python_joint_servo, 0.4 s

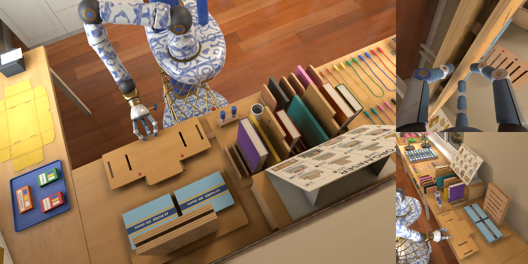R joints 110 67 30 126 -88 -34 -11, 342 -306 32, 88 1 -47, 47 1 88, 37, tips 0 -26 147, 23 14 147, -23 13 147. Torso joints 518. Base. Camera 929 -209 1129, -42 9 -90, 39 92 -9
arm.servo_j([1.916, 1.176, 0.527, 2.192, -1.538, -0.589, -0.188])
arm.gripper.move(0.037)
arm.move_thumb(0.000, -0.026, 0.147)
arm.move_index(0.023, 0.014, 0.147)
arm.move_middle(-0.023, 0.013, 0.147)
torso.move(0.518)
base.move(0.000, 0.000, 0.000)

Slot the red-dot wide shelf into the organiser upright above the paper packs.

arm.servo_j([1.895, 1.184, 0.542, 2.185, -1.495, -0.578, -0.210])
arm.gripper.move(0.035)
arm.move_thumb(0.000, -0.025, 0.147)
arm.move_index(0.021, 0.013, 0.147)
arm.move_middle(-0.022, 0.012, 0.147)
